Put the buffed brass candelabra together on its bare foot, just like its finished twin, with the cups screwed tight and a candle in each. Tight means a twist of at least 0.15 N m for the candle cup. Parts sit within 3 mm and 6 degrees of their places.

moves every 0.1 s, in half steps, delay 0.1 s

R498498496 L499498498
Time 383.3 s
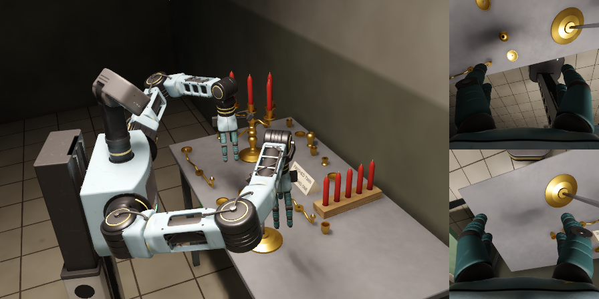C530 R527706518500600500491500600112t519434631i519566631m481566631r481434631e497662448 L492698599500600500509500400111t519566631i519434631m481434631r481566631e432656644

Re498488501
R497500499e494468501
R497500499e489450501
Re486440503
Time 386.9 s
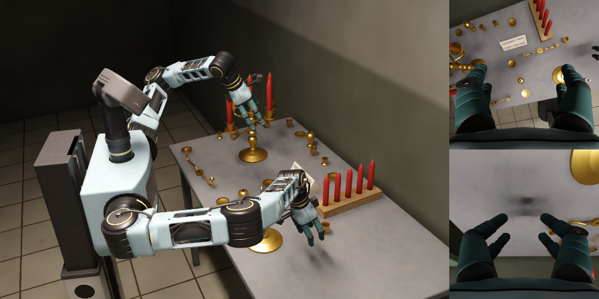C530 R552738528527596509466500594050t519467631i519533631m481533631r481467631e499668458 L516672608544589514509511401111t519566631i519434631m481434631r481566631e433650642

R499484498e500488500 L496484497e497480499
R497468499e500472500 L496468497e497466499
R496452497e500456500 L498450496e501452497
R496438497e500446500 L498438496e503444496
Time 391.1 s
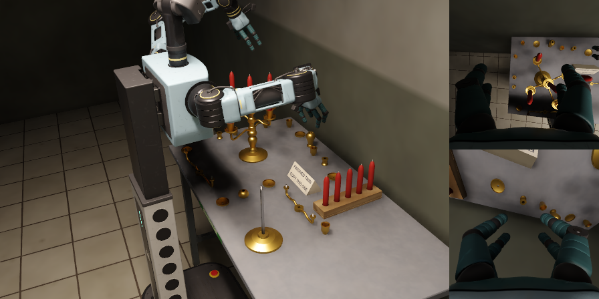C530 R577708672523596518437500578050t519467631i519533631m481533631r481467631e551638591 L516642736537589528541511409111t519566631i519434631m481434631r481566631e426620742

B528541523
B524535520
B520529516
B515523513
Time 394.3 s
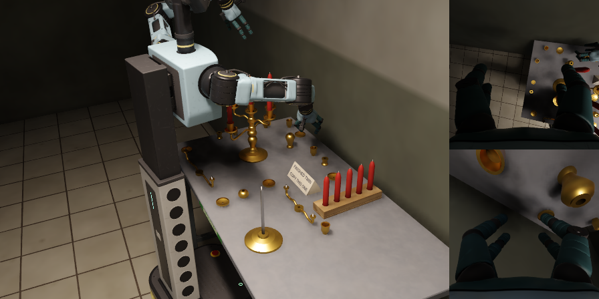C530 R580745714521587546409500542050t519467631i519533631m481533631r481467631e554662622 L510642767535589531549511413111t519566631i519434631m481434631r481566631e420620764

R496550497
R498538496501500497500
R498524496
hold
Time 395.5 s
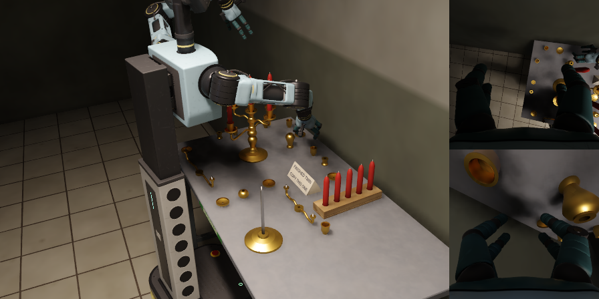C530 R580746713521586546408501539050t519467631i519533631m481533631r481467631e554661622 L510642767535589531549511413111t519566631i519434631m481434631r481566631e420620764

R458418489501454502500
R431438490499438503500
R411454496499426503500
R409476500500426500500
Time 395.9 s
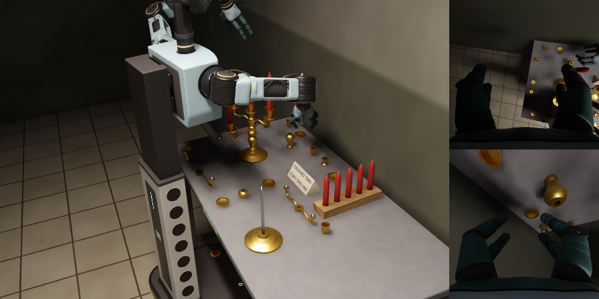C530 R571735713507586550401501513050t519467631i519533631m481533631r481467631e557655616 L510642767535589531549511413111t519566631i519434631m481434631r481566631e420620764

R420498503500432500500
R443520504501444502500
R464534501501454502500
R482530501501470502500
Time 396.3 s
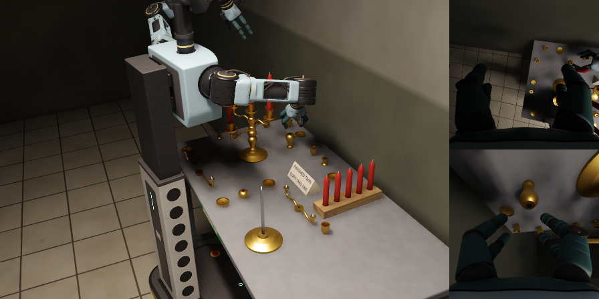C530 R561736713491587549402500481050t519467631i519533631m481533631r481467631e557659616 L510642767535589531549511413111t519566631i519434631m481434631r481566631e420620764

hold
R496508497
hold
hold
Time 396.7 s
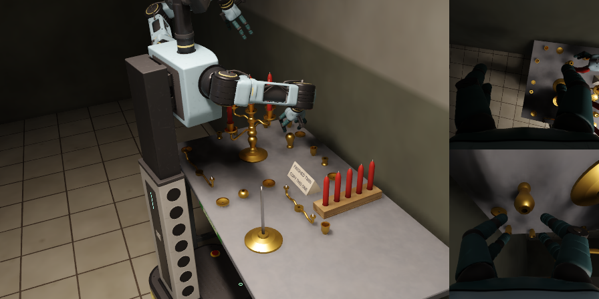C530 R560739713487587548403500474050t519467631i519533631m481533631r481467631e556662616 L510642767535589531549511413111t519566631i519434631m481434631r481566631e420620764

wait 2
R499510498500498500500e497502511
R499524498
R499540498
R499552498
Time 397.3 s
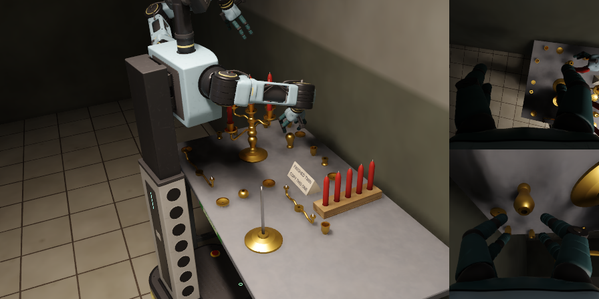C530 R560741714486587548404500473050t519467631i519533631m481533631r481467631e555663618 L510642767535589531549511413111t519566631i519434631m481434631r481566631e420620764

R499558498
R499558498
R499550498
R500538496
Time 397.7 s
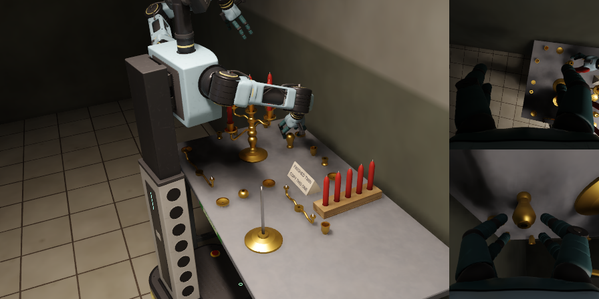C530 R560750714486587548404500473050t519467631i519533631m481533631r481467631e552668620 L510642767535589531549511413111t519566631i519434631m481434631r481566631e420620764

R498524496
hold
hold
hold
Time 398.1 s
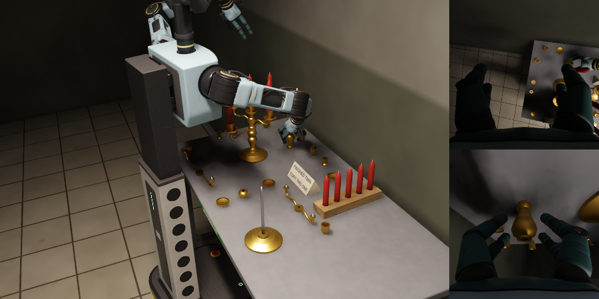C530 R560754714486587548404500473050t519467631i519533631m481533631r481467631e551670621 L510642767535589531549511413111t519566631i519434631m481434631r481566631e420620764

hold
Rt500505500i500495500m500495500r500505500
hold
Rt500505500i500495500m500495500r500505500
Rt500506500i500495500m500495500r500505500
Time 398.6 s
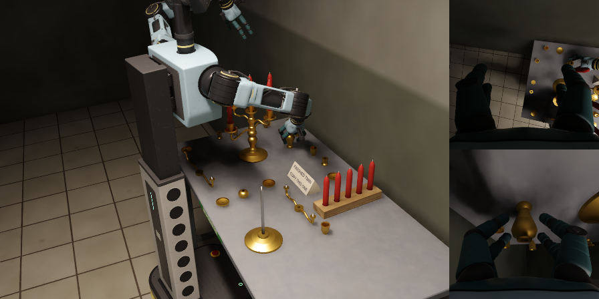C530 R560754714486587548404500473043t519471631i519530631m481530631r481471631e551670621 L510642767535589531549511413111t519566631i519434631m481434631r481566631e420620764

Rt500506500i500495500m500495500r500505500
Rt500506500i500495500m500495500r500505500
Rt500506500i500495500m500495500r500505500
Rt500506500i500495500m500495500r500505500
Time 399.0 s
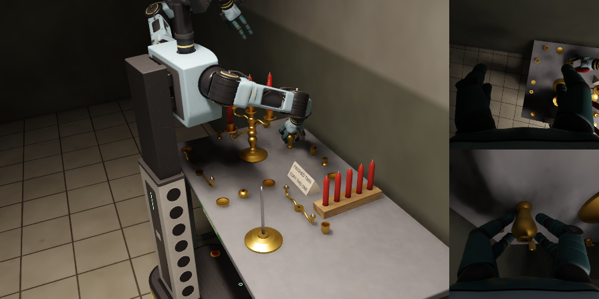C530 R560754714486587548404500473030t519478631i519524631m481524631r481476631e551670621 L510642767535589531549511413111t519566631i519434631m481434631r481566631e420620764

Rt500506500i500495500m500498500r500505500
Rt500501500i500495500m500501500r500502500
Ri500495500r500499500
Rt500503499i500499499m500497499r500502499
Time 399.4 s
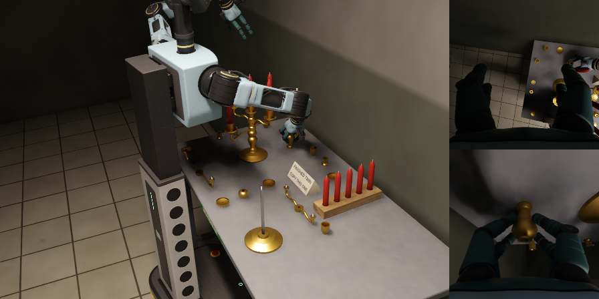C530 R560754714486587548404500473021t519482632i519519631m481524631r481479631e551670621 L510642767535589531549511413111t519566631i519434631m481434631r481566631e420620764

Rt500511496i500488495m500485495r500515495
Rt500518492i500477489m500474490r500526489
Rt500515494i500478491m500476491r500524491
hold
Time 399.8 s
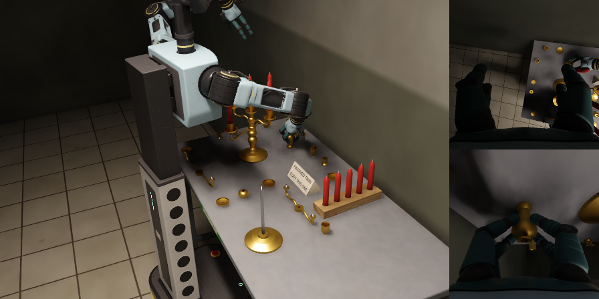C530 R560754714486587548404500473011t519488629i519516630m481521631r481480631e551670621 L510642767535589531549511413111t519566631i519434631m481434631r481566631e420620764

R501488497i500480491m500477491r500524490
R500470496m500476491
R503442489500508500500t499511495i500480490m500476490r500525489e525456479
R510410476500524500500i500479490m500475490r500526489
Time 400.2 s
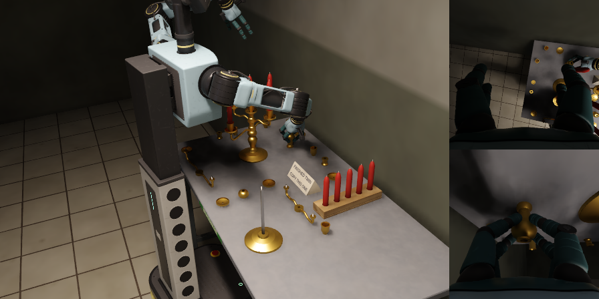C530 R560752714487587548404500473009t520490629i519515630m481521631r481480631e552668620 L510642767535589531549511413111t519566631i519434631m481434631r481566631e420620764

R521396452500540500500t499512494i500478489m500474488r500528487
R536396425500550500500t499513493i500478488m500471486r500530485
R548412401501556502500i500476487m500469485r500532484
R557430384501556502500
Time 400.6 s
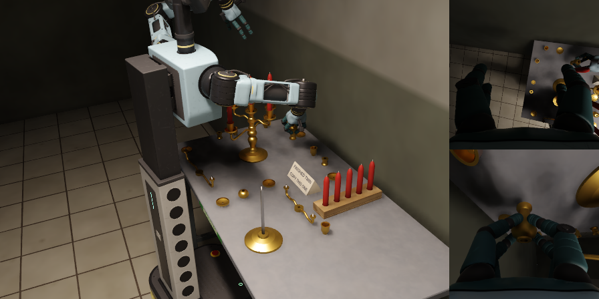C530 R564738707497587550400501492004t520492628i519512629m481521631r481480631e559655608 L510642767535589531549511413111t519566631i519434631m481434631r481566631e420620764

R562444377501558502500e512450389
R565452373501558502500e502458387
R567454372501558502500e493466387
R565456373501558502500e486470391
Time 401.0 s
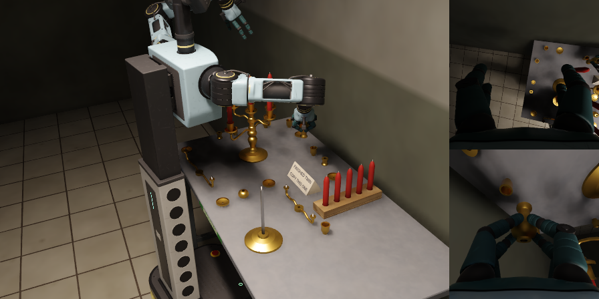C530 R574729689512586549403500523004t520492628i519512629m481520631r481480631e560648590 L510642767535589531549511413111t519566631i519434631m481434631r481566631e420620764

R558460386500552500500
R547468408498542501500
R532478434498530501500
hold
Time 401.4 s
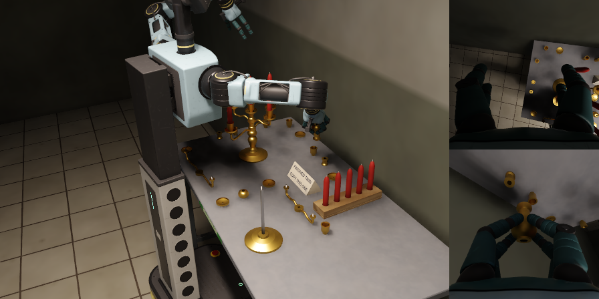C530 R583723672524586545412500547004t520492628i519512629m481520631r481480631e558645577 L510642767535588531549511413111t519566631i519434631m481434631r481566631e420620764

hold
hold
hold
hold
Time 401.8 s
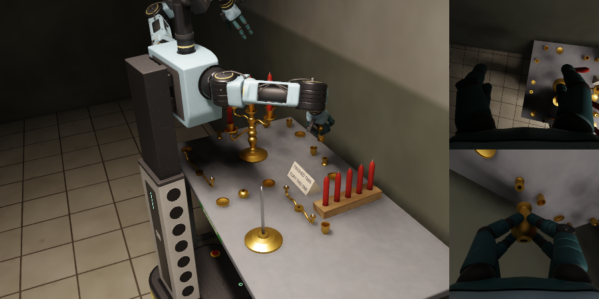C530 R585722669526587543414500552004t520492628i519512629m481520631r481480631e557644576 L510642767535589531549511413111t519566631i519434631m481434631r481566631e420620764

B497501498
B489503491
B478507480
R493494495 B466512469
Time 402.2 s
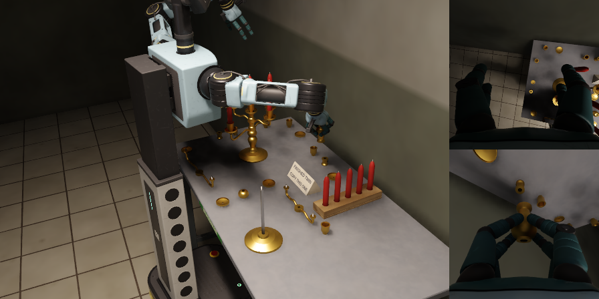C530 R583723665527587542416500554004t520492628i519512629m481520631r481480631e551644572 L510643765535589530546511412111t519566631i519434631m481434631r481566631e419620763

B455516460
B447519452
B441522446
B437524442
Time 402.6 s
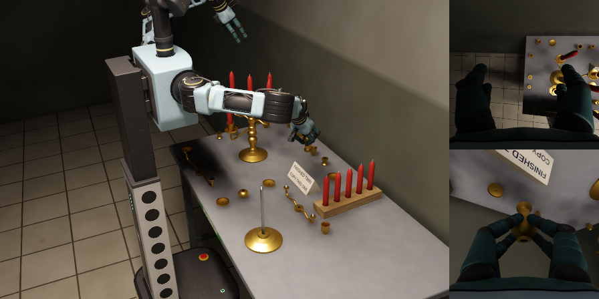C530 R562722643532587538423500564004t520492628i519512629m481520631r481480631e520644556 L502642752539588525535511407111t519566631i519434631m481434631r481566631e413620763

B435524441
B436523442
B440522446
B445520451
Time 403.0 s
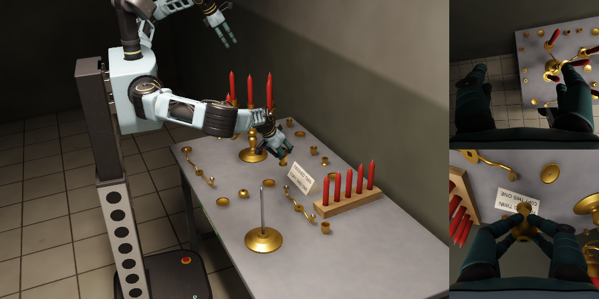C530 R533722621538587532435500576004t520492628i519512629m481520631r481480631e478644542 L492642738543588519519511402111t519566631i519434631m481434631r481566631e406620764

B453517457
B463513466
B474509476
B486504488
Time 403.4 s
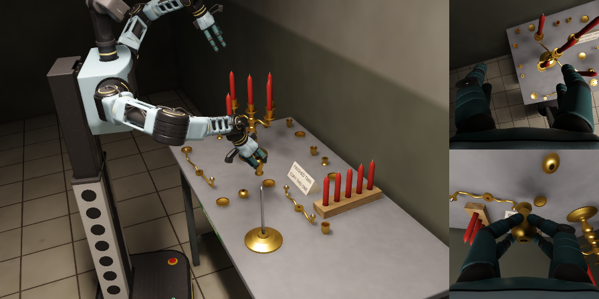C530 R514722611541587528443500582004t520492628i519512629m481520631r481480631e451644537 L485642731545588514509511401111t519566631i519434631m481434631r481566631e403620765

hold
hold
hold
hold
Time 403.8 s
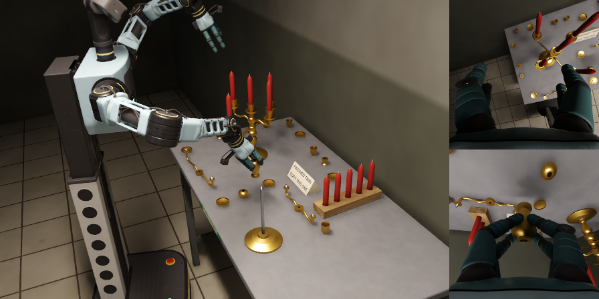C530 R514723610541587528444500583004t520492628i519512629m481520631r481480631e449644537 L486643730544589514508511401111t519566631i519434631m481434631r481566631e402620765

hold
R493486488500506500500
R498476471500516500500
R502458446500530500500
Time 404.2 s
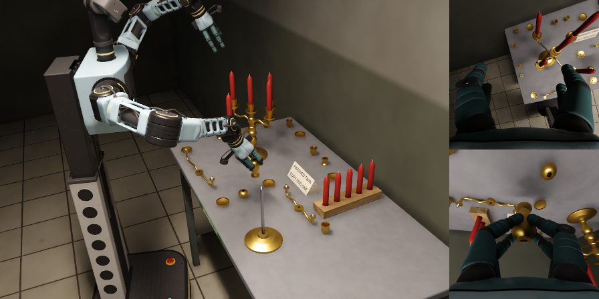C530 R513721608542587527446500584004t520492628i519512629m481520631r481480631e448644536 L485642730545588514508511401111t519566631i519434631m481434631r481566631e402620765

R503442423500542500500
R503428407500552500500
R500420397500558500500
R500416393500562500500
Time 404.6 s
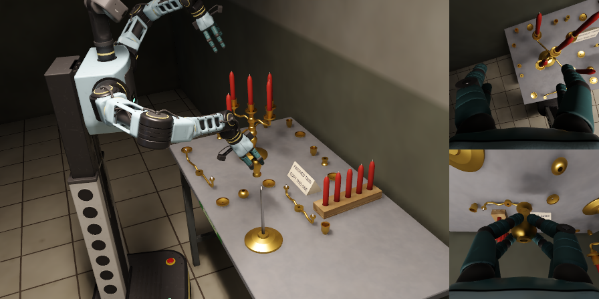C530 R514712596547587516467500594004t520492628i519512629m481520631r481480631e441642530 L485642730544589514508511401111t519566631i519434631m481434631r481566631e402620765

R502414392500562500500
R503416389500562500500
R505414388500562500500
R505416388499564498500e464482481
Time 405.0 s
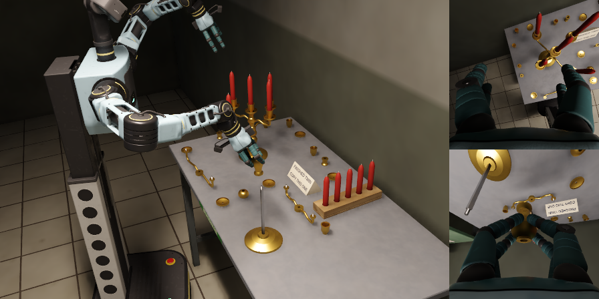C530 R515699579550587501499499600003t520492628i519512629m481520631r481480631e433640524 L485642730544589514508511401111t519566631i519434631m481434631r481566631e402620765

R503420389498562501500e472482486
R504436395498558501500e482486492
R503456407498550501500e484492493
R502484433500540500500
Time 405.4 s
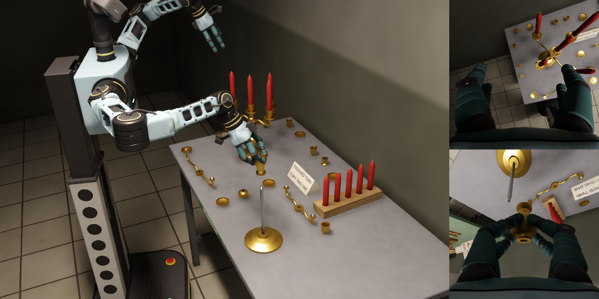C530 R516689562548587486529500596003t520492628i519512629m481520631r481480631e429638522 L485642730545588514508511401111t519566631i519434631m481434631r481566631e402620765

R501506456499530498500
R499514478
hold
hold
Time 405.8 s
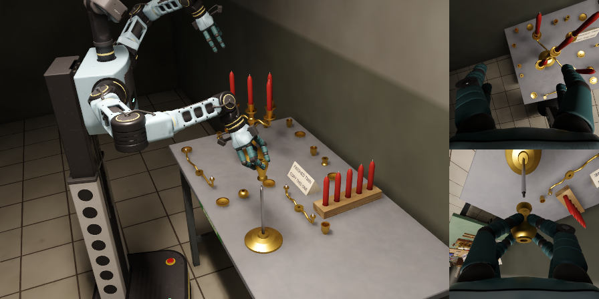C530 R516690556546587480541500591003t520492628i519512629m481520631r481480631e429638522 L485642730544589514508511401111t519566631i519434631m481434631r481566631e402620765

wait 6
R496496502
hold
hold
R496504505500500504500
R495512507499500507500
R495526507
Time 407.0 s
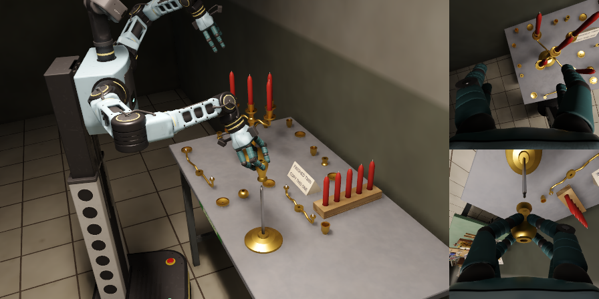C530 R516691557545587479541500591003t520492628i519512629m481520631r481480631e430638522 L485642730545588514508511401111t519566631i519434631m481434631r481566631e402620765

R494538506 L498500501
R495540503
R496540500
R496550500500500500500
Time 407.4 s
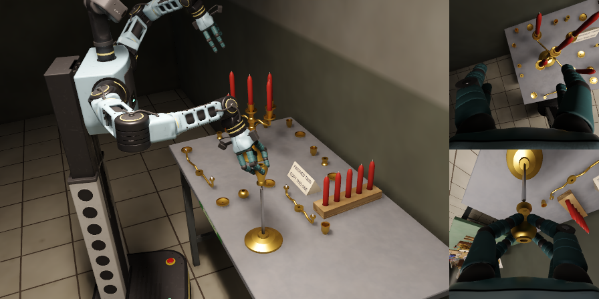C530 R516696557543588479541501591003t520492628i519512629m481520631r481480631e431639523 L485642730544589514508511401111t519566631i519434631m481434631r481566631e402620765

R497570499
R497594499
R497610499
R496620500500500500500e529524516
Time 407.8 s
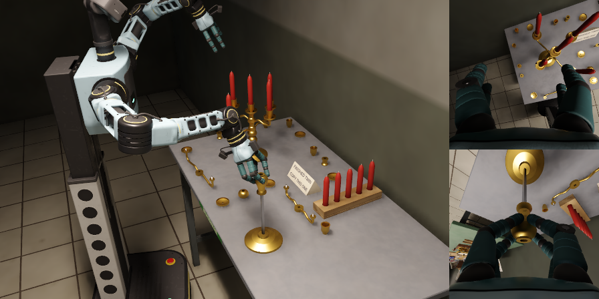C530 R516708557543588479542502591003t520492627i519512629m481520631r481480631e433642524 L485642730545588514508511401111t519566631i519434631m481434631r481566631e402620765

R496624500e531524519
R496626502
R496626500
R496620500
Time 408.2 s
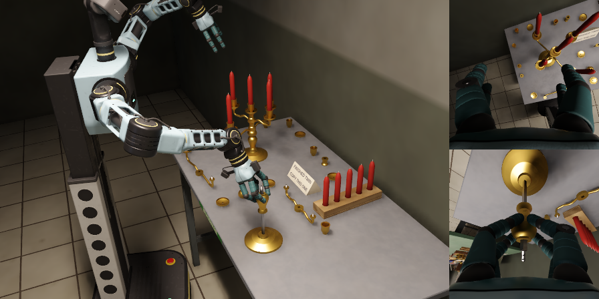C530 R516727557542588479542502591003t520493627i519512629m481520631r481480631e438646527 L485642730545588514508511401111t519566631i519434631m481434631r481566631e402620765

R496610500
R496584502
R494558501
R494530501
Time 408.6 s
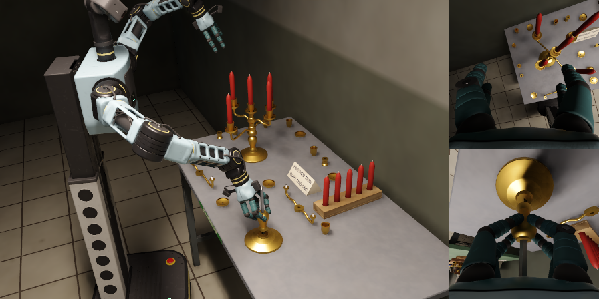C530 R516743557542588479541502591003t520493627i519512629m481520631r481480631e442652531 L485642730544589514508511401111t519566631i519434631m481434631r481566631e402620765

R496514500
hold
hold
hold
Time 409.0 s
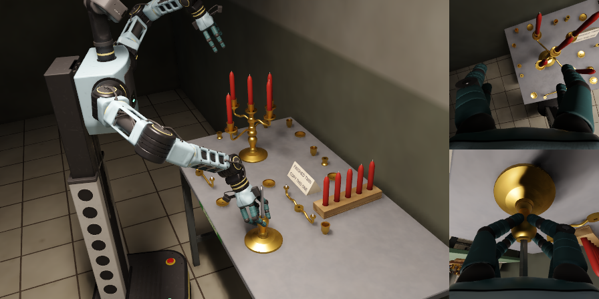C530 R515746557543588479541502591003t520493627i519512629m481520631r481480631e442653531 L485642730545588514508511401111t519566631i519434631m481434631r481566631e402620765

hold
Rt499509496i500480490m500473488r500529487
Rt499496500i500495497m500488495r500513494
Rt499480503i500514502m500506500r500494499
Rt499475504i500521503m500513501r500488500
Rt499476502i500523502m500514500r500487500
